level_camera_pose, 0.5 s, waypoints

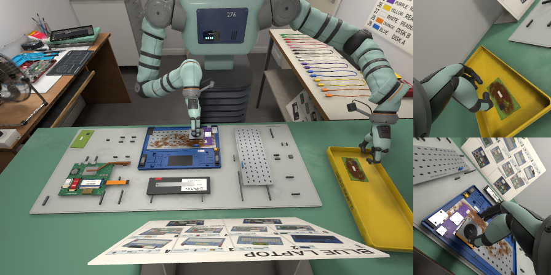R -46 526 543, 0 100 -1, 2 -1 -100, 53, tips 13 11 105, 17 78 107, 3 75 105. L 502 512 381, 0 100 -3, 9 3 100, 12, tips 14 -22 90, 15 -57 92, 6 -36 62. Base. Camera 581, -1 73 68, 100 1 0
R488631386500600499502499400053t500500500i500500500m500500500 L625628345500600497509503600012t500500500i500500500m500500500 B500500500

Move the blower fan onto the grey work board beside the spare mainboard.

R488631386500600499502499400065t500489500i501500498m500504500 L625628345500600497509503600013
